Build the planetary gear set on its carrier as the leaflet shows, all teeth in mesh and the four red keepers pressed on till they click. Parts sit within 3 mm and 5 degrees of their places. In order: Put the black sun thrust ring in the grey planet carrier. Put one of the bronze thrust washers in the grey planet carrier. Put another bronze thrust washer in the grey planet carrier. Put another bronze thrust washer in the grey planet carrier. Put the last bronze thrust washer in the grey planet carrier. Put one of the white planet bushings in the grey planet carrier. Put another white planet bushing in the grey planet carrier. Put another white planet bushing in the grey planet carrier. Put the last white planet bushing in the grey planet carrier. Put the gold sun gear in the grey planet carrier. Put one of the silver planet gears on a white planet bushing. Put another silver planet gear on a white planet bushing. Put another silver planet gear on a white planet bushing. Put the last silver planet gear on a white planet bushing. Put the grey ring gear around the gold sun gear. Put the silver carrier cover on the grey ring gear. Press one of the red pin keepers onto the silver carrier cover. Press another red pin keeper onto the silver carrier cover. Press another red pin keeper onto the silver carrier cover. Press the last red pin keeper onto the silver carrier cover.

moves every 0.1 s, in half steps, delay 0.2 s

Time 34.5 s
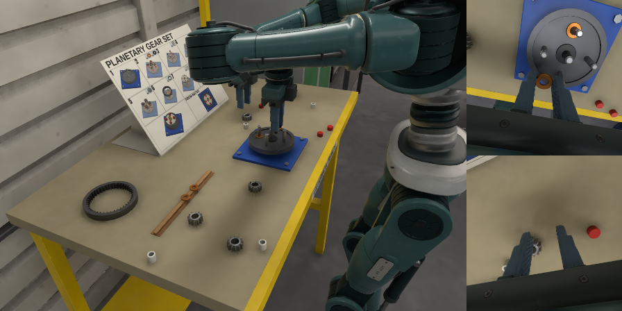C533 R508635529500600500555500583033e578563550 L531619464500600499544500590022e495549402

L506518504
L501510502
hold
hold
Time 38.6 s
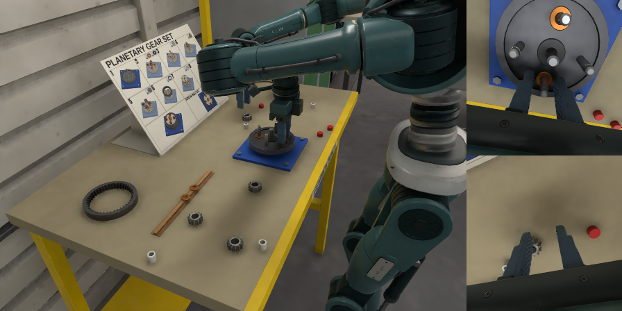C533 R508635529500600500555500583033e578563550 L533630468500600500544500590028e497556405

L480446486500510500500
L464464476500520500508
L447486464500534500500
L432502453500544500500
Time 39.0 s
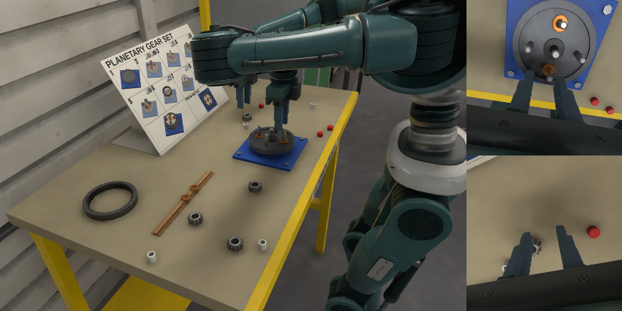C533 R508635529500600500555500583033e578563550 L529618464500600500551500586028e495549399

L423516447500548500500e495486427
L414524442500550500500
L411524441500552500500
L413524440498552501500
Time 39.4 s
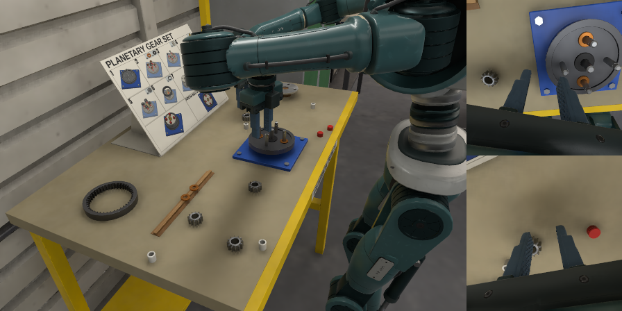C533 R508635529500600500555500583033e578563550 L512621453500600501577499563036e494546382

L414526442498552501500
L416526443500550500500
L414524442500552500500
L416524443500550500500e509498464
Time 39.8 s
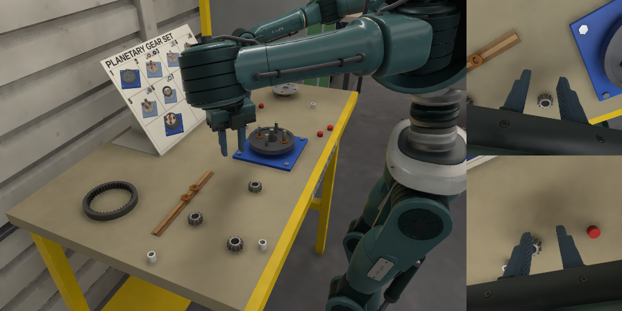C533 R508635529500600500555500583033e578563550 L494626440500600500595499530036e496547369

L429524450500542500500e507498474
L443522461501534502500
L460522473499520503500
L477520485498508501500
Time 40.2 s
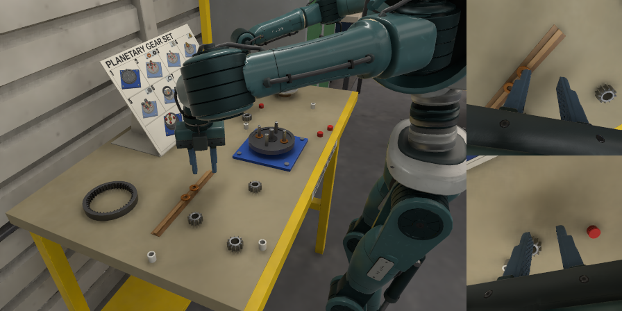C533 R508635529500600500555500583033e578563550 L478631429501600501600499498036e498547362

L490514494
L497506499
L501502502
hold
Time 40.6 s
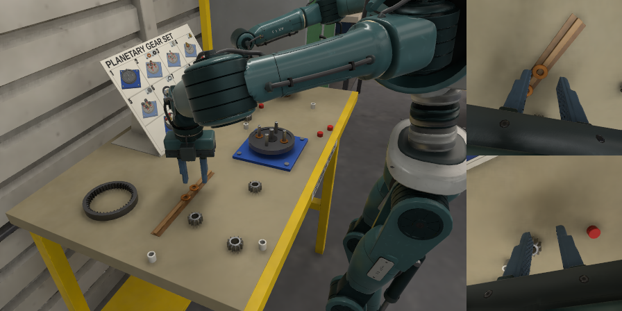C533 R508635529500600500555500583033e578563550 L475635427500600500600500494036e498549362

hold
L497508499
L493514499
L491518500
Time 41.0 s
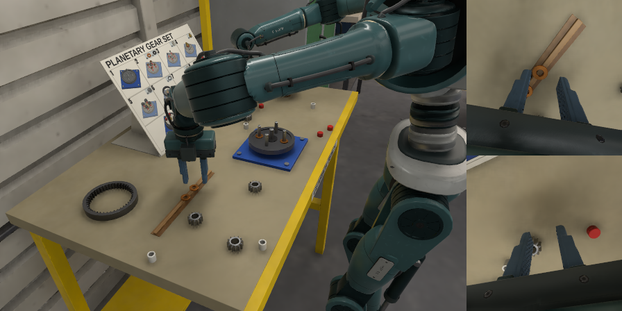C533 R508635529500600500555500583033e578563550 L474635427500600500600500495036e498549363

L494518501
L496516502
L498514501
L500510500
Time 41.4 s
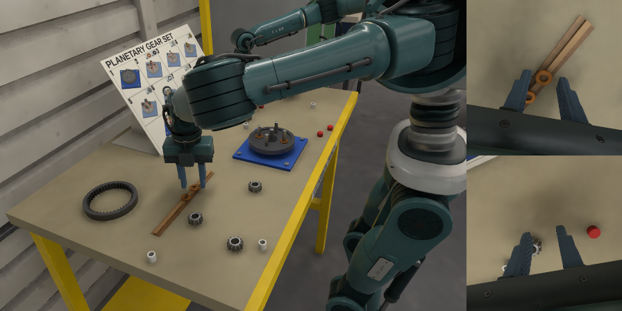C533 R508635529500600500555500583033e578563550 L473639427500600500600500495036e497551364

hold
hold
L500500500500502500476
hold
hold
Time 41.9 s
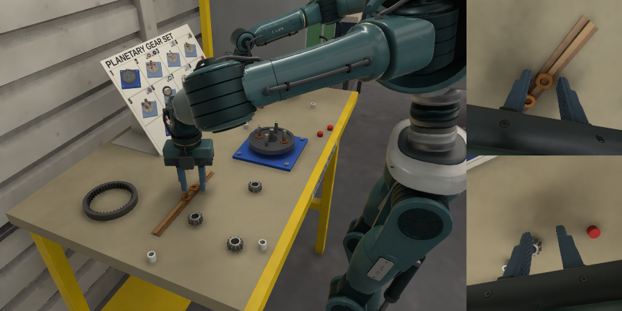C533 R508635529500600500555500583033e578563550 L473640427500600500600500494036e497552365

hold
hold
hold
L500498500
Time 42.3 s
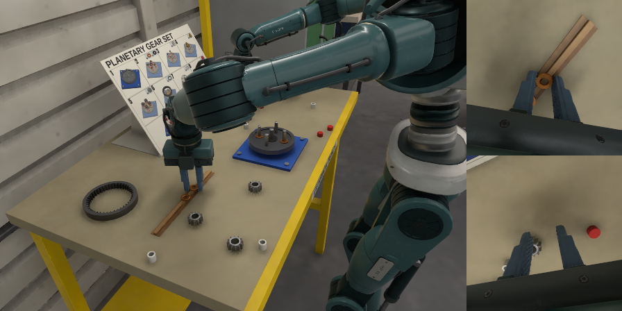C533 R508635529500600500555500583033e578563550 L473640427500600500600500494022e497552365

L504490503
L509480509
L528470524500502500500
L548466543500506500500e493480517
L562466559500510500500
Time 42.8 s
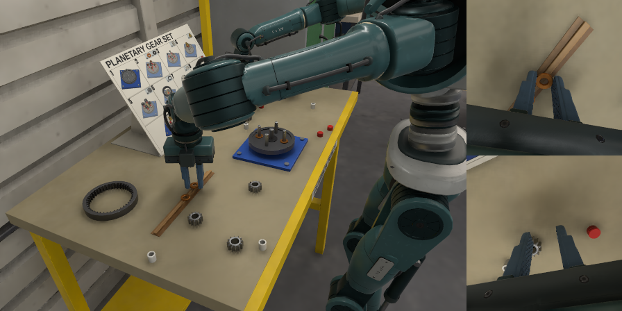C533 R508635529500600500555500583033e578563550 L474637429500600500600500494022e497550365

L568468562500512500500
L570470566500514500500
L571470568500516500500
L574470569500516500500e491488560
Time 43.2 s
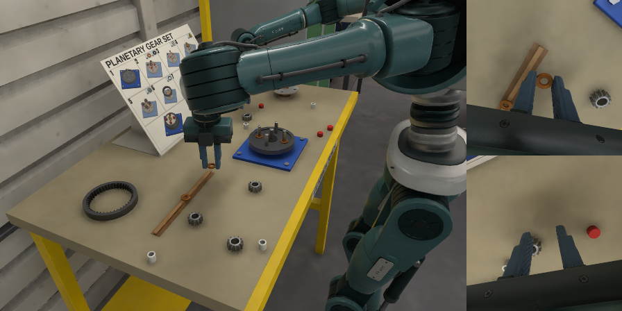C533 R508635529500600500555500583033e578563550 L488630441500600500599500486022e495547373

L574468569502516499500e494486565
L572470565499516498500e497488566
L572470565499516498500e501490575
L571470568500516500500
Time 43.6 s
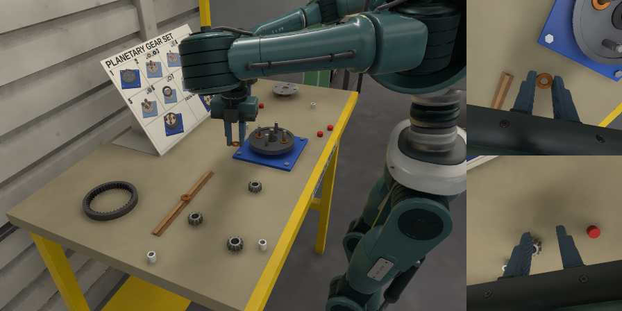C533 R508635529500600500555500583033e578564550 L504623456500600500597500474022e493545387

L570470566500516500500
L566476561500514500500
L558486554502512499500
L548504543502512499500
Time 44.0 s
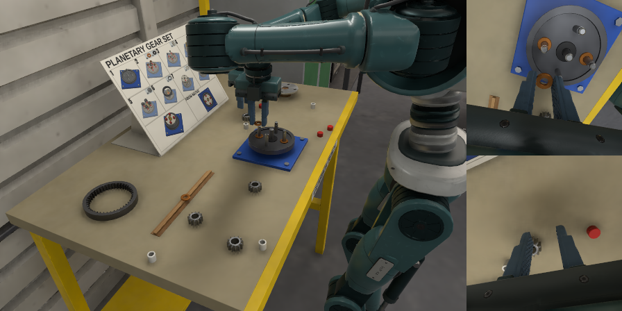C533 R508635529500600500555500583033e578564551 L520617471500600499593500463022e495543404

L536520533502508499500
L521530521500504500500
L509530509
L503520501
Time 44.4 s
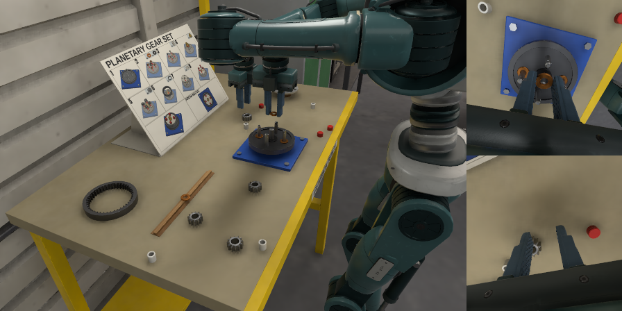C533 R508635529500600500555500583033e578564551 L529619479500600500590500456022e498547414

L500512500
hold
hold
hold
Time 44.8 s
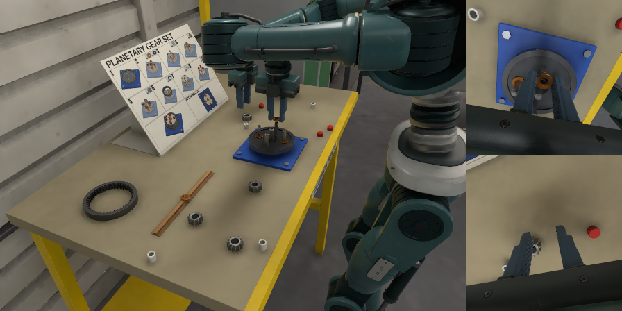C533 R508635529500600500555500583033e578564551 L530623480500600500590500456022e499548414

L500500500
L500502500e500494500
L500506500
L500510500
L501512497
L500512500
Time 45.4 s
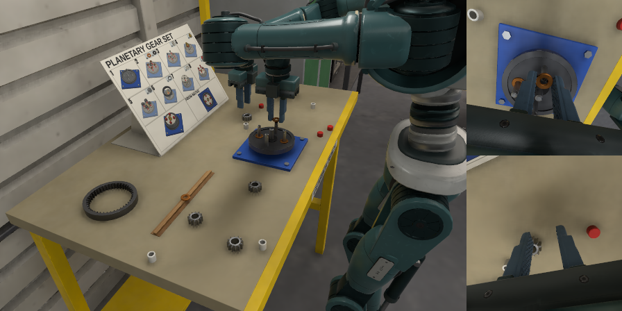C533 R508635529500600500555500583033e578563550 L530624480500600500590500456022e499548415

L500510500
L500510500
L500510500
L500512500
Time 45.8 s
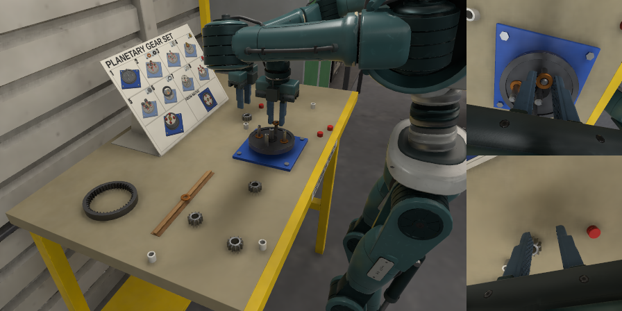C533 R508635529500600500555500584033e578563550 L530626480500600500590500456022e499550415

L500510500
L500510500
L500510500
L500512500
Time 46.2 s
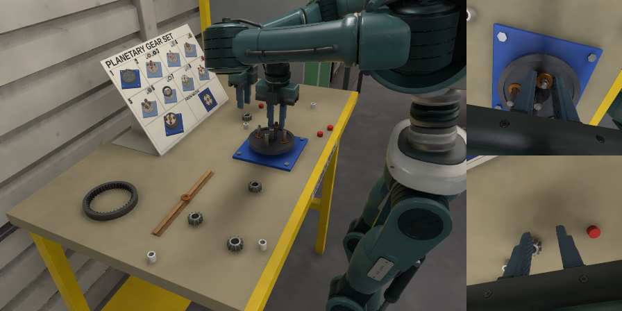C533 R508635529500600500555500583033e578563550 L530628480500600500590500456022e499551415

L500512500
L500510500
L500510500
L502510499
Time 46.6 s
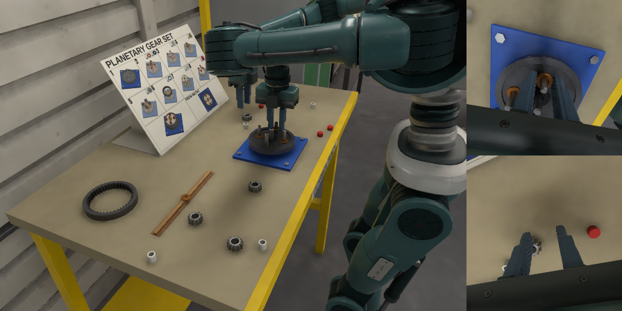C533 R508635529500600500555500583033e578563550 L529631480500600500590500456022e500553415

L502510499
L500508500
L500506500
hold
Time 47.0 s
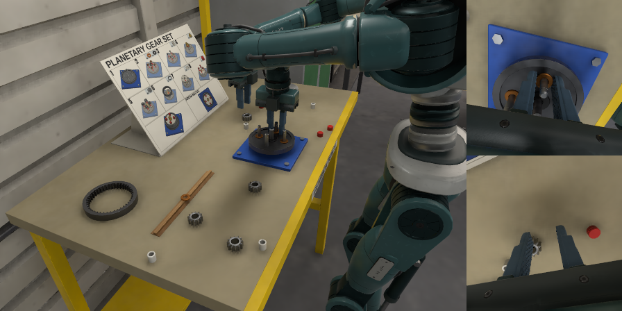C533 R508635529500600500555500583033e578563550 L530633480500600500590500456022e500554415

hold
L500500500
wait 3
L500500500500500500515
L500500500500500500506
hold
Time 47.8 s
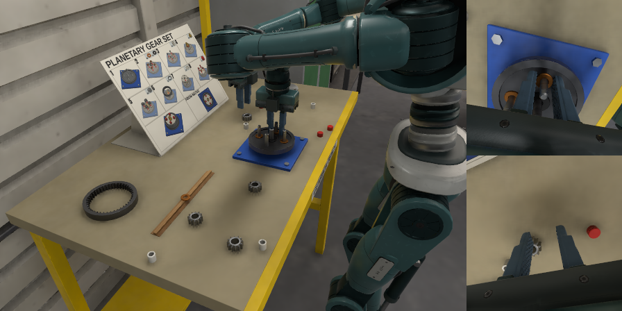C533 R508635529500600500555500583033e578563550 L530633480500600500590500456025e500554415

hold
L500496500
L500488500
L500472500
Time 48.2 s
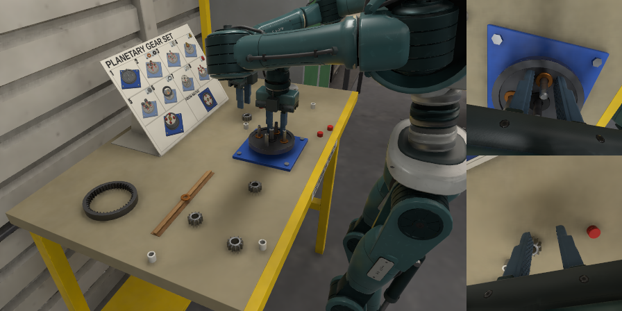C533 R508635529500600500555500583033e578563550 L530633480500600500590500456028e500554415

L499450498
L495440494
L485444487
L474458475500500500508
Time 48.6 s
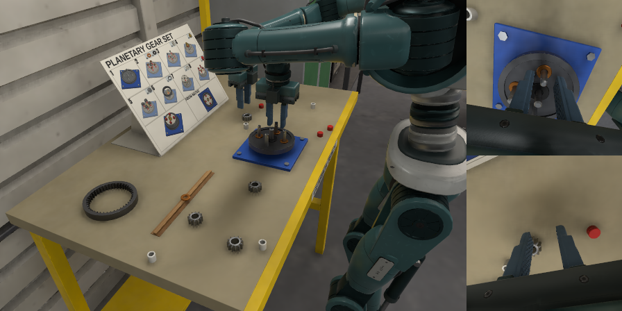C533 R508635529500600500555500583033e578563550 L529623479500600500590500456028e499549413

L460476459
L447494446e483484437
L436508438
L433516432
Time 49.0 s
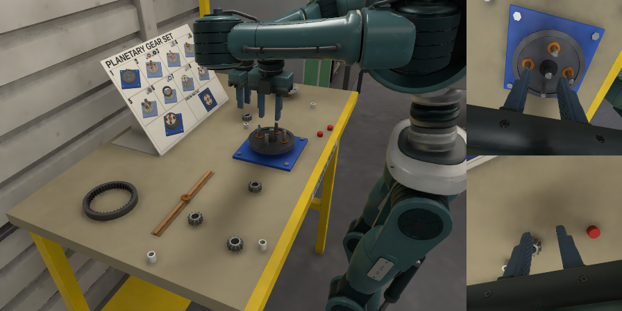C533 R508635529500600500555500584033e578564550 L521618471500600500590500456036e495544403

L430518430
L429520428
L430522430e502498421
L430522430
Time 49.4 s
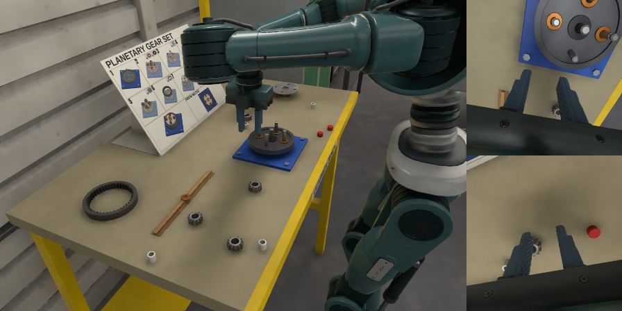C533 R508635529500600500555500583033e578564551 L506621456500600500590500456036e493545385

L430518430
L429520428
L430520430
L431520431
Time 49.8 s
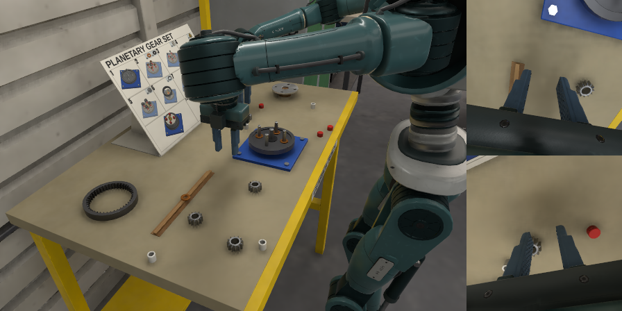C533 R508635529500600500555500583033e578563550 L490626440500600500590500456036e495545369

L432518433e513498458
L435518436
L443518443500498500500
L456520455
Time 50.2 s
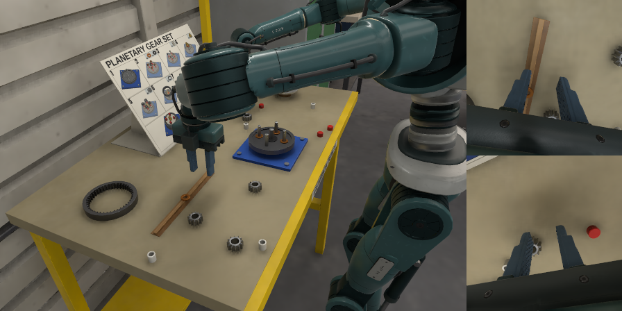C533 R508635529500600500555500583033e578563550 L476630425500600500590500456036e498546360

L472518474500500500500
L486516485
L495512494
L497506499
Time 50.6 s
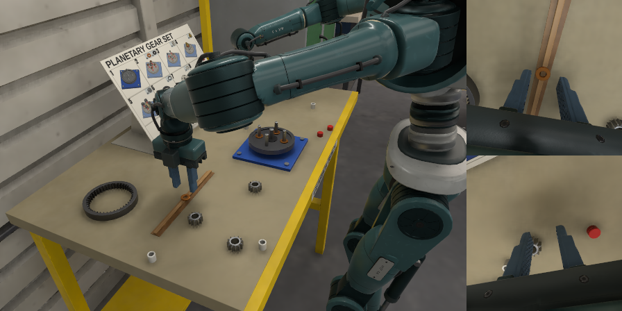C533 R508635529500600500555500583033e578563550 L469634418500600500590500456036e500548357

hold
L500502500
hold
hold
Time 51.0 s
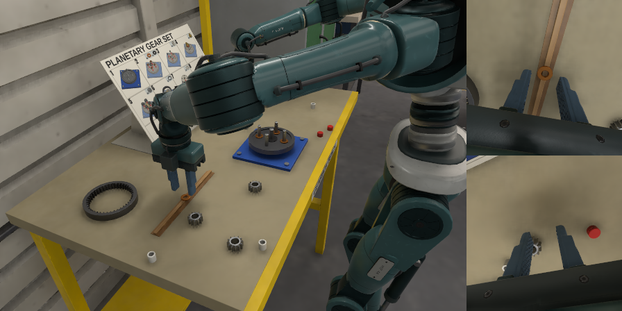C533 R508635529500600500555500583033e578563550 L468635418500600500590500456036e500548357

L500506500
L502514499
L502518499
L500516500
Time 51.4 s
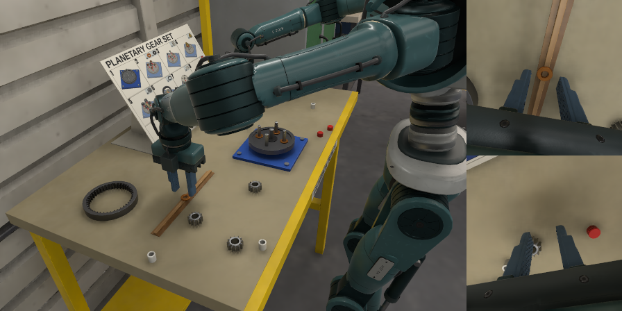C533 R508635529500600500555500583033e578563550 L469636418500600500590500456036e500549357

L500514500
L500514500
L500510500
hold
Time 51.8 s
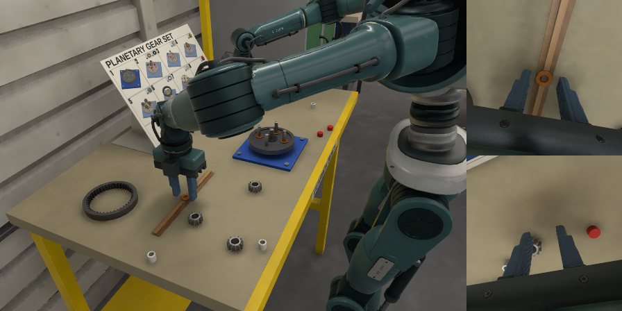C533 R508635529500600500555500583033e578563550 L469640418500600500590500456036e499550358

hold
L500500500500500500476
hold
hold
hold
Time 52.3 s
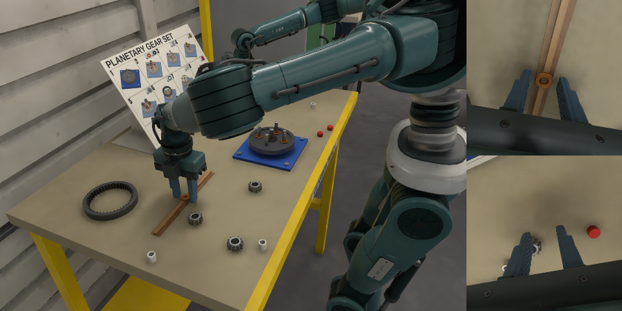C533 R508635529500600500555500583033e578563550 L469640418500600500590500456028e499551358

hold
hold
hold
L502490504
L509480509
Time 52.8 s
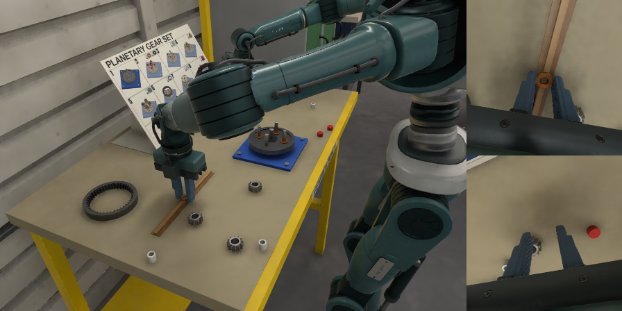C533 R508635529500600500555500583033e578563550 L469640418500600500590500456022e499551358

L527474523e495482507
L548472539
L561472552
L569474560
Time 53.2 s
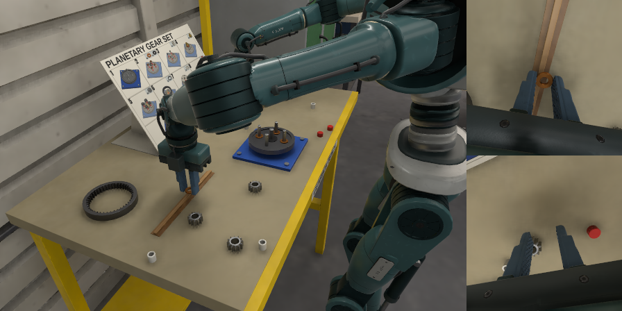C533 R508635529500600500555500584033e578563550 L474635423500600500590500456022e499548359

L575476563
L575476563
L573476562e487492551
L573476562
